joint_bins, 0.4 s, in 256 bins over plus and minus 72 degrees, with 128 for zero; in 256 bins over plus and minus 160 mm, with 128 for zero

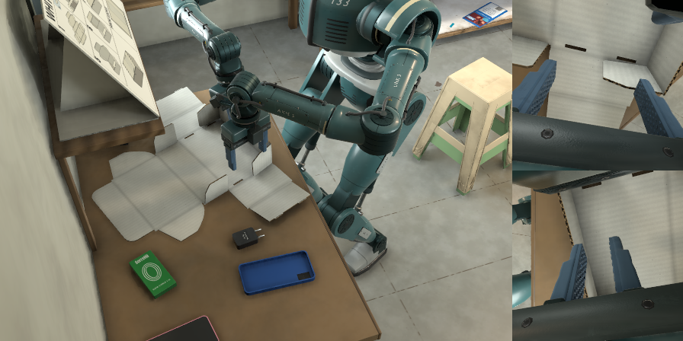R joints 85 16 -81 96 89 -85 -10, 421 45 104, 0 24 -97, 100 0 0, 25. L joints 85 33 -83 98 87 -95 -26, 465 121 81, -1 0 -100, -100 0 1, 83. Torso joints 330. Base. Camera 1095 977 1184, -41 -54 -74, -78 63 -3

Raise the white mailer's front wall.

127 125 127 136 126 128 138 59 128 128 128 128 128 128 128 191 128 128 128 128
